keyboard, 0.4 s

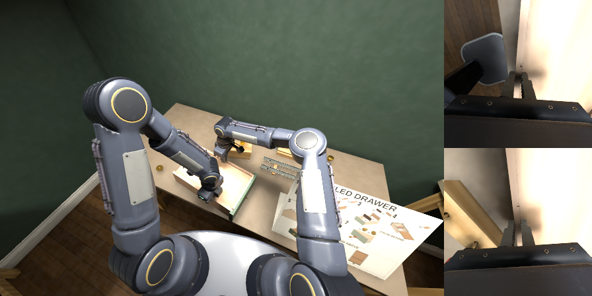R 11 687 481, 0 100 0, -55 0 -83, 12. L -43 687 282, 1 100 0, 55 0 83, 12. Base. Camera 1584, 0 78 63, 100 0 0

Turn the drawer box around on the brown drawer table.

R> a32 w18 e8 x12 L> a60 w29 e8 x12
